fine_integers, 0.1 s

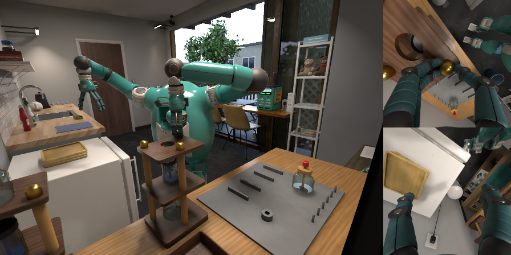R 249 -421 1157, 0 -1 -100, 0 100 -1, 126, tips 0 -75 146, 12 74 147, -12 74 147. L 399 153 1098, 0 0 -100, -97 -24 0, 19, tips 0 20 145, 12 -16 146, -12 -16 146. Base. Camera 1029 420 1315, -91 -31 -28, -31 95 -5
24903,-42124,115741,-40,-31415,84,12610,0,-7490,14558,1151,7365,14673,-1151,7365,14673,39948,15323,109814,24735,-19329,-16,1924,0,2005,14538,1152,-1645,14640,-1151,-1613,14605,0,0,0

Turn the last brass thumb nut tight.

24910,-42082,115740,-45,-31411,89,12610,0,-7487,14559,1152,7360,14675,-1151,7360,14675,40027,15504,109807,19433,-24657,-25,352,0,805,14138,1151,-1066,14444,-1152,-1213,14505,14,-4,-2
